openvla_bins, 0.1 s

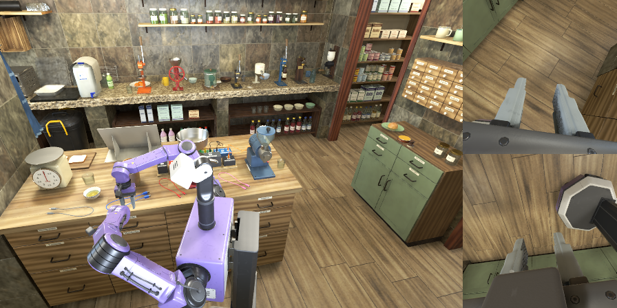R -531 271 1356, 2 91 41, 97 -12 22, 38. L -572 431 1104, -51 86 10, -59 -43 69, 38. Base. Camera 1128, 1 -85 -53

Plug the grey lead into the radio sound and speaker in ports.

128 128 128 128 128 128 102 128 128 128 128 128 128 102 133 128 126
